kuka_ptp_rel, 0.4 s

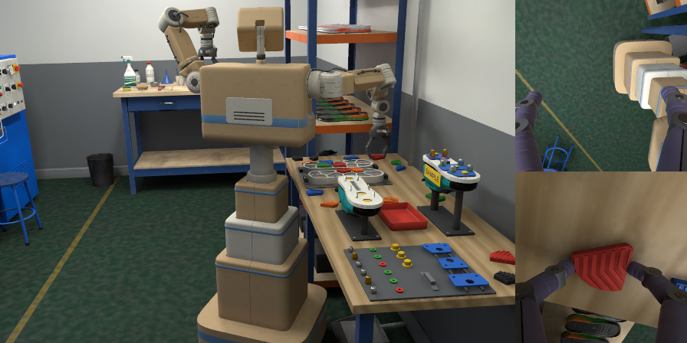R joints 96 37 -125 66 -61 16 -11, 464 -409 18, 0 1 -100, -67 74 0, 55, tips 0 -36 146, 0 36 146. L joints -3 146 30 108 -82 59 -139, 286 372 385, 0 0 -100, 0 -100 0, 126, tips 0 75 146, 0 -74 147. Torso joints 486. Base. Camera -1821 -715 649, 89 36 -30, 37 -93 -2

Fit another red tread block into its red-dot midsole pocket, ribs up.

R: PTP_REL {A1 5.17, A2 5.60, A3 2.43, A4 12.57, A5 -4.41, A6 -4.00, A7 4.53}
R: GRIP(40.4)
L: PTP_REL {A1 0.07, A2 -0.04, A3 0.01, A4 0.07, A5 -0.02, A6 0.00, A7 0.03}
